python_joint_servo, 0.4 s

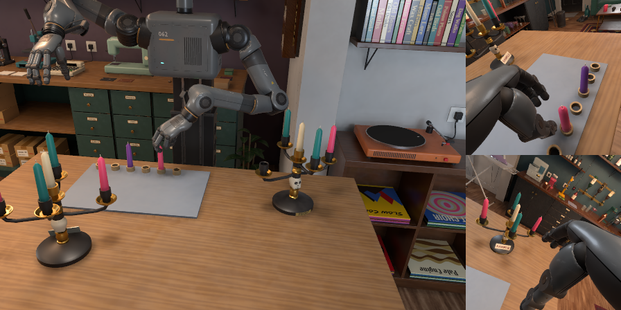R joints 47 119 -44 139 74 -41 66, 522 -299 1254, 15 13 -98, 99 -8 14, 96, tips 17 -13 122, 29 106 123, 6 107 125, -18 107 121. L joints 8 38 -44 132 36 -64 30, 396 -5 995, -23 -30 -93, -79 61 0, 36, tips 17 -20 123, 26 -74 124, 6 -72 124, -13 -40 67. Torso joints 794. Camera 1569 350 1557, -89 -8 -44, -11 99 3
right.servo_j([0.820, 2.069, -0.771, 2.421, 1.292, -0.718, 1.147])
right.gripper.move(0.096)
right.move_thumb(0.017, -0.013, 0.122)
right.move_index(0.029, 0.106, 0.123)
right.move_middle(0.006, 0.107, 0.125)
right.move_ring(-0.018, 0.107, 0.121)
left.servo_j([0.142, 0.659, -0.767, 2.295, 0.627, -1.110, 0.530])
left.gripper.move(0.036)
left.move_thumb(0.017, -0.020, 0.123)
left.move_index(0.026, -0.074, 0.124)
left.move_middle(0.006, -0.072, 0.124)
left.move_ring(-0.013, -0.040, 0.067)
torso.move(0.794)

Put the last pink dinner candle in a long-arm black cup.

left.servo_j([0.099, 0.607, -0.847, 2.247, 0.509, -1.053, 0.544])
left.gripper.move(0.024)
left.move_thumb(0.017, -0.026, 0.123)
left.move_index(0.026, -0.067, 0.124)
left.move_middle(0.006, -0.065, 0.124)
left.move_ring(-0.013, -0.040, 0.066)
